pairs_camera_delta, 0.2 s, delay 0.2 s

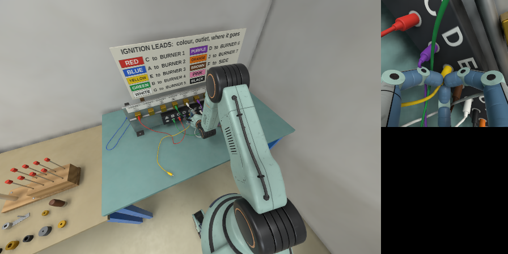R 5 -78 905, -34 -40 85, 72 -69 -3, 5, tips 0 -11 132, 7 4 132, -10 5 133. Base. Camera 1547, 0 -62 -78

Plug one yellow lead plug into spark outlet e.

position x=+0 y=+0 z=+0 rotation rx=+0.4 ry=-0.1 rz=+0.1 grip=+1 thumb thumb_x=+0 thumb_y=-3 thumb_z=+0 index index_x=+4 index_y=+2 index_z=-1 middle middle_x=-1 middle_y=+1 middle_z=-1 | base forward=+1 left=+0 turn_left=+0.0
